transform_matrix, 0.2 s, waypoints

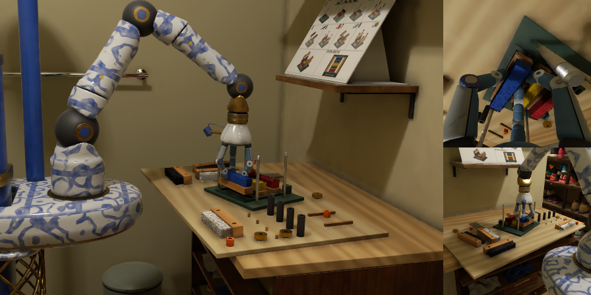R 488 3 79, -5 -1 -100, 93 36 -5, 26, tips 0 -26 147, 16 12 144, -13 12 145. Base. Camera 73 -1382 445, 26 95 -20, 97 -26 3
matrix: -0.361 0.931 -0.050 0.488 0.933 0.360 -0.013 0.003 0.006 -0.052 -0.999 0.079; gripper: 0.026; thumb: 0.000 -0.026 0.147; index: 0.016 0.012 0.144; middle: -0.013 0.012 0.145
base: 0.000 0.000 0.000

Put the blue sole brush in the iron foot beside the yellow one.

matrix: -0.361 0.931 -0.047 0.488 0.933 0.360 -0.023 0.003 -0.004 -0.052 -0.999 0.078; gripper: 0.011; thumb: 0.000 -0.015 0.143; index: 0.012 0.007 0.142; middle: -0.009 0.004 0.142
base: 0.000 0.000 -0.001
